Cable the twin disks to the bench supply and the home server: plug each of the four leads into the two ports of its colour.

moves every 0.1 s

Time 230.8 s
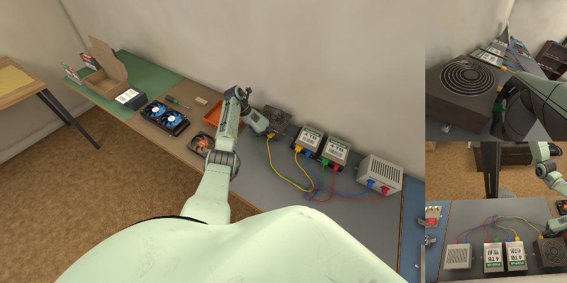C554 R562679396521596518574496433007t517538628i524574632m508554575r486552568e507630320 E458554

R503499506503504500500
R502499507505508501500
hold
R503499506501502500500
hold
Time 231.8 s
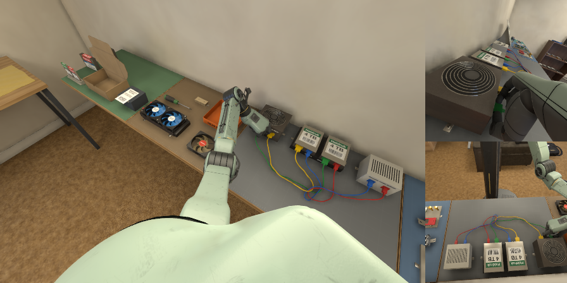C554 R563679397523595520575496435007t518538628i524574632m508554575r486552568e507631319 E458554

Rt507525486
R503498505
R503498505500500500500t507524487i506473482
R502498504501501501500t507521489i506475484
R500499502502501502500t507519491i505477486
R499499501501499502500t507518492i505478487
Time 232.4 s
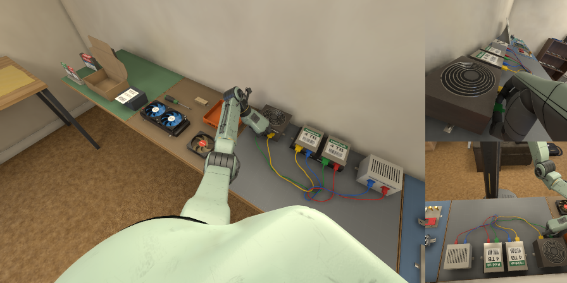C554 R562679397521595521574498433007t518538628i524574632m508554575r486552568e507632318 E458554

R499499500500497501500t506517492i504479488
R499500500t505516492i504480488
hold
R500499502500499500500t503516493i501481489
Rt502515493
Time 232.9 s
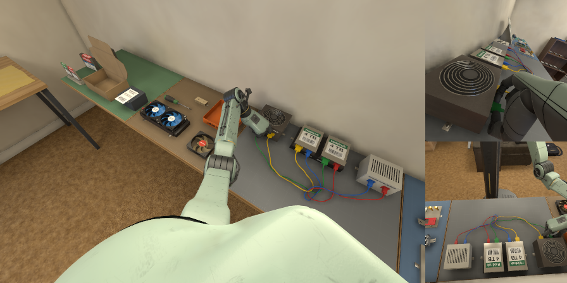C554 R562679396520596522576499435007t521537628i531573632m508554575r486552568e507634317 E458554

hold
Rt502516493i492484490
R500497506i492484490
R497499500t504515493
R494500493t504511495i501484492r500500499
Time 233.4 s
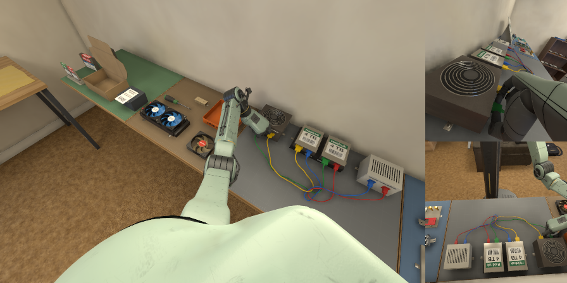C554 R561679395520595522576499435008t520537629i526574632m508554575r486552568e506634316 E458554

R494500493i501484491
Rt500514493i502483490
Rt499516492i504482489
Rr500500501
Rt498519490i503479487
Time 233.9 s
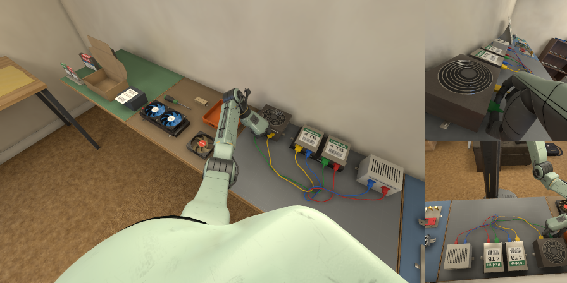C554 R561679394520596522576499435008t524536629i528573632m508554575r486552567e506635315 E458554

R500499503t499523488i501476485
R503499508500502499500t499523487
R503498509501503499500i502475484
R503499508501502500500t503522488i505473482
hold
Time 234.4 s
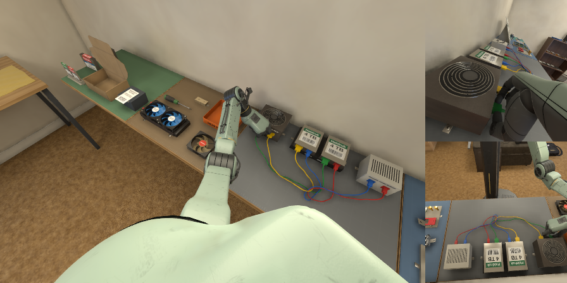C554 R563679397521596521574499432007t516538628i524574633m508554575r486552568e507631319 E458554

R501500505
R499500504
R498500502500498500500
R498500501500497500500
R498501501500497500500
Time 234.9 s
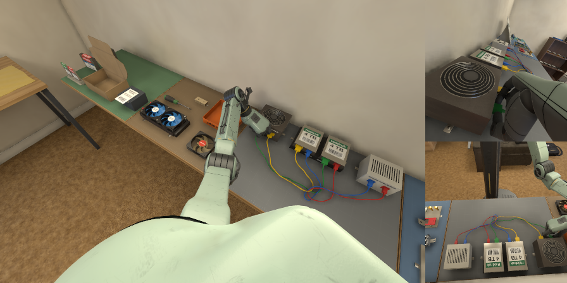C554 R562679396521595522575499434007t516537628i524574633m508554575r486552568e507633317 E458554

hold
hold
Rt503517492i504478487
R498501503t501506498i501492497
Rt500499500i500500501
R499500503i500501500
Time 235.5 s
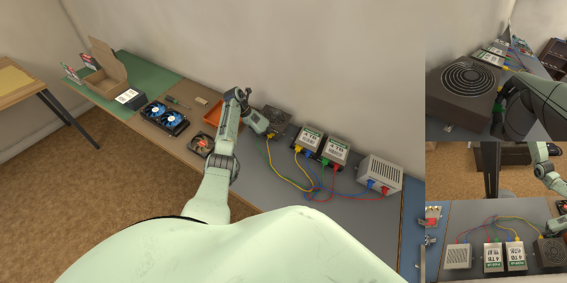C554 R562679397521595522576499435008t517537628i524575633m508554575r486552568e507633317 E458554

Rt500498500
R499498501i500500499
R497491497t500497500i500501499
R495483494500498500500t502494500i500506498m500499504r500498503
R492481489500493500500t504493501i499508498m500498508r500497507
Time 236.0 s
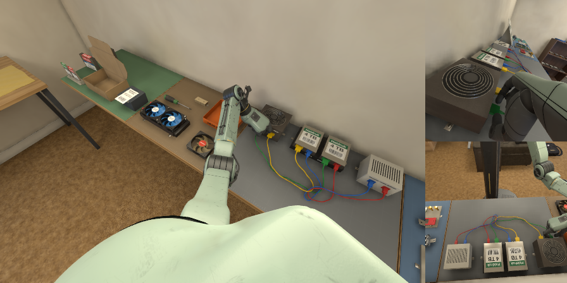C554 R561675396520595522577499436014t517533628i524579632m508554576r486551568e506634316 E458554

R491482485500488500500t504496501i499505499m500498509r500497508
R490483483500486500500t503499500i499501499m500500507r500499507
R488482482500484500500t502501500m500501506r500500505
R487482480499482500500
R487481478499480500500
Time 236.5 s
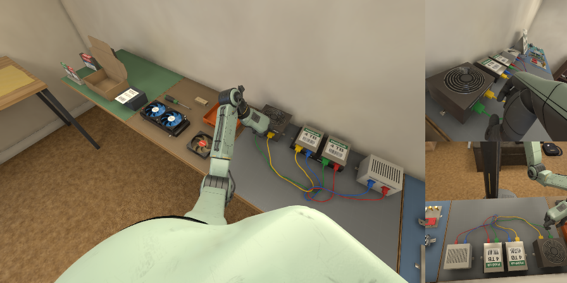C554 R554665387513595527592499460020t522529629i523584631m508553588r486549579e502647303 E458554

R486480477500479500500
R486480478500480500500m500500501r500500501
R487482481500482500500
R490487485500486500500
R494491490499490500500
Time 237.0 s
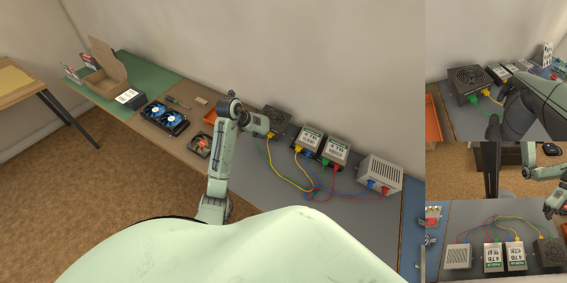C554 R547655376503595530600499495019t522530629i523584630m508553590r486549580e501655290 E458554

R497495495
R499499499500499500500
hold
hold
hold
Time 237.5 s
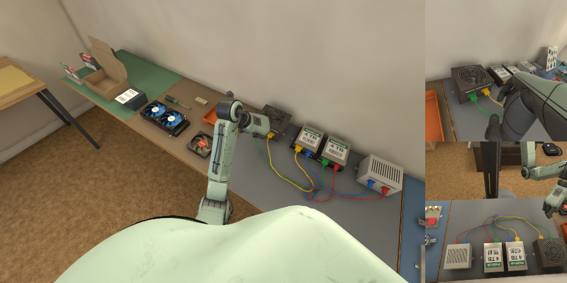C554 R546653375502595530600498499019t522530629i523584630m508553590r486549580e501656289 E458554

hold
hold
hold
hold
hold
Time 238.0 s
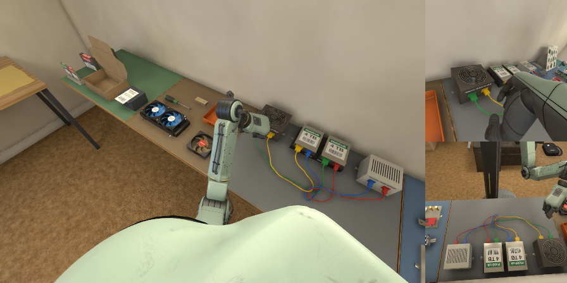C554 R546653375502595530600498499019t522530629i523584630m508553590r486549580e501656289 E458554

done
